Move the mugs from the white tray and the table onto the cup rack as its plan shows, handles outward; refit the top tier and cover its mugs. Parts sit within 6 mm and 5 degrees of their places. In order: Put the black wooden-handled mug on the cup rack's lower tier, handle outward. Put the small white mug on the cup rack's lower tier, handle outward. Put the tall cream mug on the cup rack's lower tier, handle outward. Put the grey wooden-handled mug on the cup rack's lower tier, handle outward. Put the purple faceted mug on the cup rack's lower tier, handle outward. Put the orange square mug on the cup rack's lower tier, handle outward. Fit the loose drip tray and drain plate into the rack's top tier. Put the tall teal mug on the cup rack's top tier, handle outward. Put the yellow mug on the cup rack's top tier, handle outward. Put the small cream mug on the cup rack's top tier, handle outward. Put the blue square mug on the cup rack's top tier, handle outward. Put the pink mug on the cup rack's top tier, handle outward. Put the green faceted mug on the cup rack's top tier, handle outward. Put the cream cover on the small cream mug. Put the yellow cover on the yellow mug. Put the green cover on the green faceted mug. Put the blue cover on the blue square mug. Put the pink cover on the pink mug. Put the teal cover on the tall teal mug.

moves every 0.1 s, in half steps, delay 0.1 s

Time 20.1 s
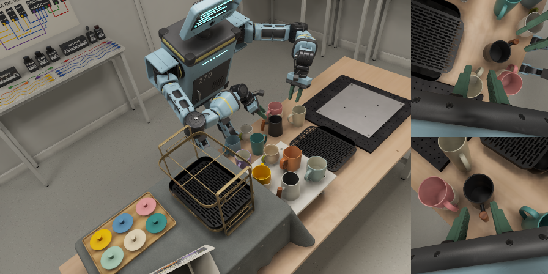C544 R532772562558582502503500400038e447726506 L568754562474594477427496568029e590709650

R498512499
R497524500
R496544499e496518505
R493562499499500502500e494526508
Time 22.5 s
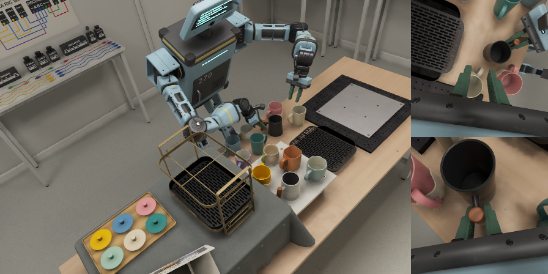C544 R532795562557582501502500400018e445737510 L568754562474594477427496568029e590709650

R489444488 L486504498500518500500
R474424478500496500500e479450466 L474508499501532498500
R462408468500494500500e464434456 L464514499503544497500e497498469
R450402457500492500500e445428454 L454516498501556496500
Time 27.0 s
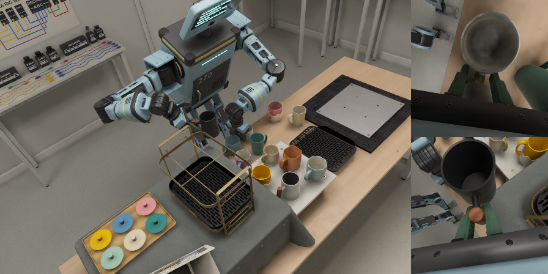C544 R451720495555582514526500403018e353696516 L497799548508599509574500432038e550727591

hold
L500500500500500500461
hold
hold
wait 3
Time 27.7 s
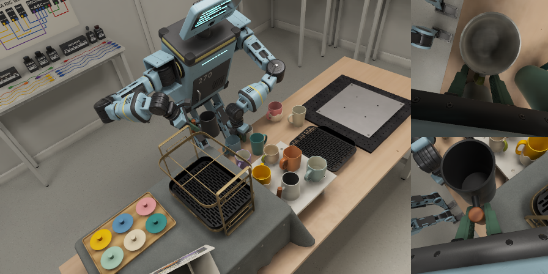C544 R451720495555582514526500403018e353696516 L497799548508599509574500432027e550727591

hold
hold
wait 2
L500492500
L500484500
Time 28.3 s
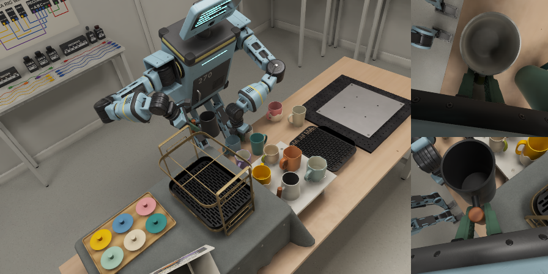C544 R451720495555582514526500403018e353696516 L497799548508599509574500432018e550727591

L501464498
L500446500
L502434501501494498500
L506434502501484498500
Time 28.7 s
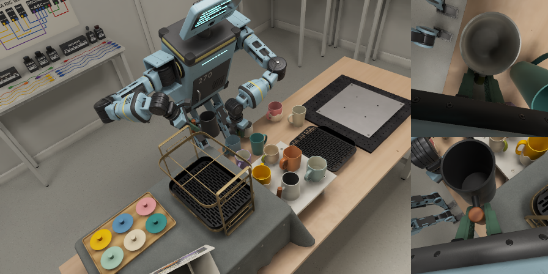C544 R451720495555582514526500403018e353696516 L497790548508599509574500433018e551723591

L515450504500468500500
L519472508500456500500
L522494508502444501500
L525508508502436501500
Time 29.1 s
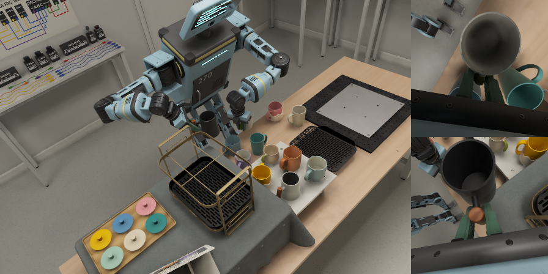C544 R451720495555582514526500403018e353696516 L500781549506599511589500455018e555718592

L526514509500432500500
L526514509500434500500
L526512509500434500500
L526514509500432500500
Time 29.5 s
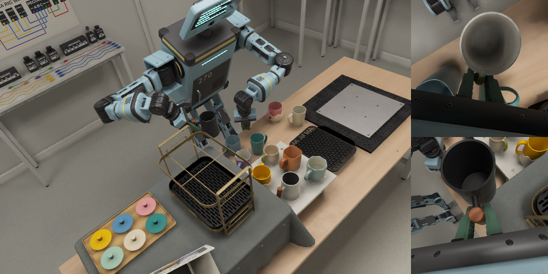C544 R451720495555582514526500403018e353696516 L506784551499599512600500504018e560722597

L526514509500432500500
L528512508500432500500
L528512508500434500500
L528514508500432500500
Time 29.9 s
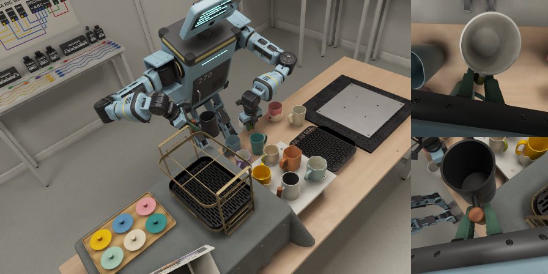C544 R451720495555582514526500403018e353696516 L512787553494599510585500553018e565726604

L528514508500432500500
L528512508501434498500
L526512506501434498500
L526514506500432500500
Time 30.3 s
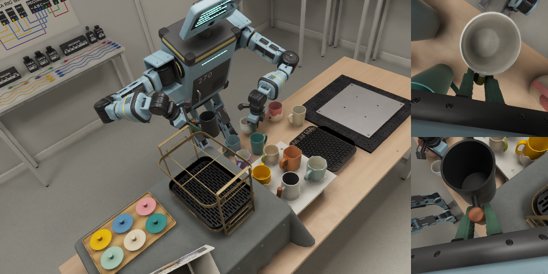C544 R451720495555582514526500403018e353696516 L518789554491599506548499588018e569729611

L528514508500434500500
L528514508500436500500
L522516505500446500500
L517522504500456500500
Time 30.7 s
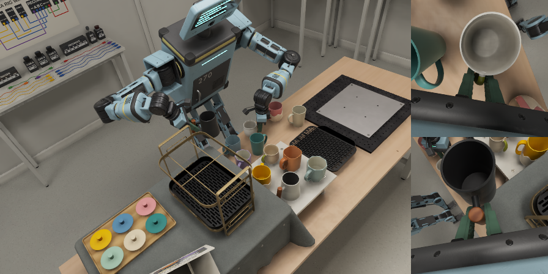C544 R451720495555582514526500403018e353696516 L524793556489599501501499600018e572733618

L513522503500472500500
L506522502500486500500
L503516500
L500512500500498500500
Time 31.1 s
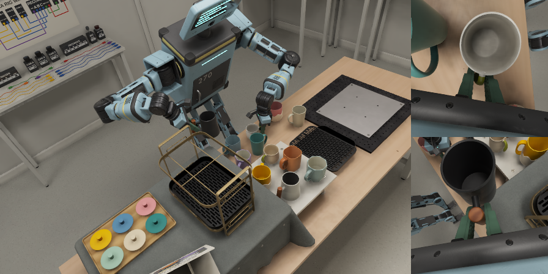C544 R451720495555582514526500403018e353696516 L526797556489599499483499598018e573736621

hold
hold
hold
L499502502
L496506502497500500519
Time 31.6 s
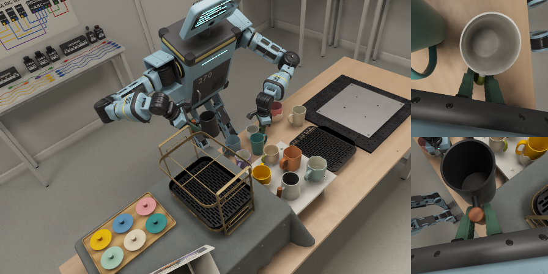C544 R451720495555582514526500403018e353696516 L526798556489599499482499598018e572736621

hold
hold
hold
L501500498502500501500
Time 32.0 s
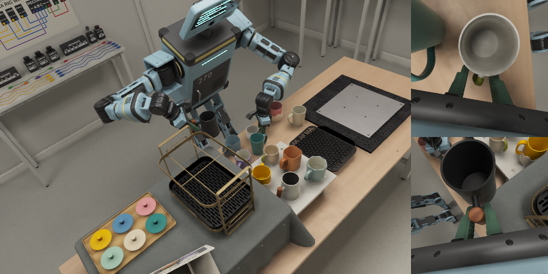C544 R451720495555582514526500403018e353696516 L525799557489599498482500598037e572737622

L501500498498500509500
L501498498496500517500
L500498500495500530500
L497496500492500540500
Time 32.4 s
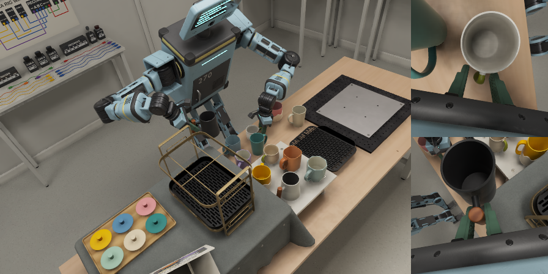C544 R451720495555582514526500403018e353696516 L525799556480598496482500598037e573737624

L498498499492500543500
L498496499492500543500
L498496499493500533500
L500498500495500525462
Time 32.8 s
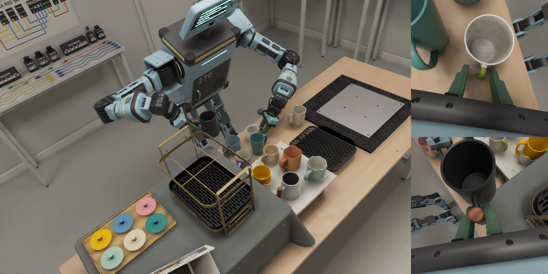C544 R451720495555582514526500403018e353696516 L525798556451586491482500598037e575741633

hold
hold
hold
hold
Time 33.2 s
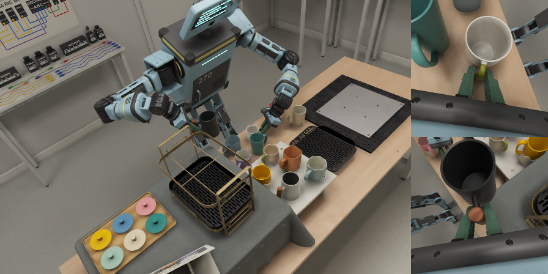C544 R451720495555582514526500403018e353696516 L525798556444582490482500598018e574743635

hold
R492500506500496500500 L500494500
R483500517500490500500 L502486501
R467498533501482498500 L505470504
R452498548500474500500 L511452509500496500500
